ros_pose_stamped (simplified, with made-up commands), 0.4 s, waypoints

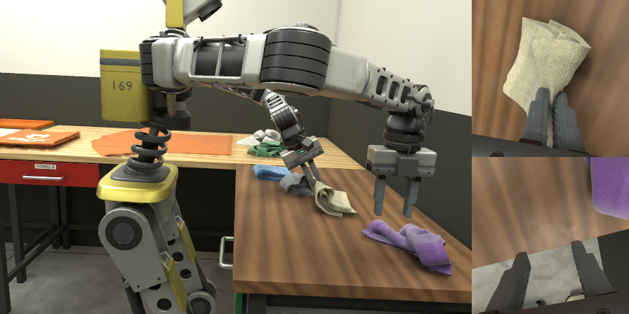R 497 -274 934, 0 0 -100, 100 -7 0, 45. L 434 91 878, 51 1 -86, -86 0 -51, 7. Base. Camera 173 -966 1184, 2 97 -22, 100 -1 5
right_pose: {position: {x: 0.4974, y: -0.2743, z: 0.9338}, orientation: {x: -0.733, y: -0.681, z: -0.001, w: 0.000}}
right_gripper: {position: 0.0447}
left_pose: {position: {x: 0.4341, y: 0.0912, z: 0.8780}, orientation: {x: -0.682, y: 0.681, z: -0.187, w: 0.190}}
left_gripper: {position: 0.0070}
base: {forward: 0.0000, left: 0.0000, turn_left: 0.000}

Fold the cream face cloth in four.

right_pose: {position: {x: 0.4971, y: -0.2743, z: 0.9335}, orientation: {x: -0.732, y: -0.681, z: -0.001, w: 0.000}}
left_pose: {position: {x: 0.4041, y: 0.0909, z: 0.8568}, orientation: {x: -0.677, y: 0.676, z: -0.204, w: 0.205}}
left_gripper: {position: 0.0041}
base: {forward: -0.0001, left: 0.0000, turn_left: 0.000}
